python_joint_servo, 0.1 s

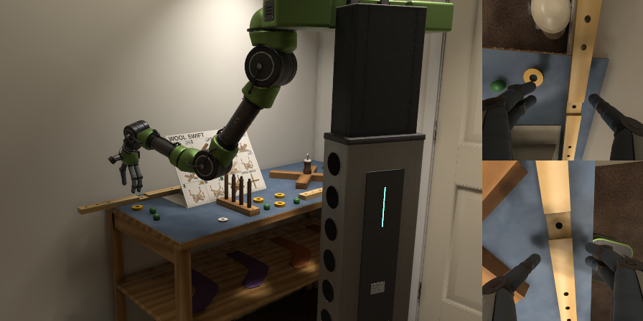R joints 15 2 112 22 -80 148, 513 -292 845, 0 0 -100, -94 -34 0, 68, tips 0 -43 146, 12 42 147, -12 42 147. L joints 37 28 81 14 -67 162, 601 578 884, 7 1 -100, 94 33 7, 80, tips 0 49 145, 12 -48 147, -12 -48 147. Torso joints 598. Base. Camera -1122 770 1351, 91 -35 -21, -35 -94 0
right.servo_j([0.259, 0.028, 1.957, 0.383, -1.394, 2.581])
right.gripper.move(0.068)
right.move_thumb(0.000, -0.043, 0.146)
right.move_index(0.012, 0.042, 0.147)
right.move_middle(-0.012, 0.042, 0.147)
left.servo_j([0.648, 0.494, 1.407, 0.241, -1.168, 2.829])
left.gripper.move(0.080)
left.move_thumb(0.000, 0.049, 0.145)
left.move_index(0.012, -0.048, 0.147)
left.move_middle(-0.012, -0.048, 0.147)
torso.move(0.598)
base.move(0.000, 0.000, 0.000)

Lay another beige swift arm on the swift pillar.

right.servo_j([0.258, 0.025, 1.946, 0.384, -1.380, 2.577])
right.gripper.move(0.066)
right.move_thumb(0.000, -0.040, 0.146)
right.move_index(0.012, 0.040, 0.147)
right.move_middle(-0.012, 0.040, 0.147)
left.servo_j([0.648, 0.495, 1.406, 0.242, -1.168, 2.829])
left.move_index(0.012, -0.049, 0.147)
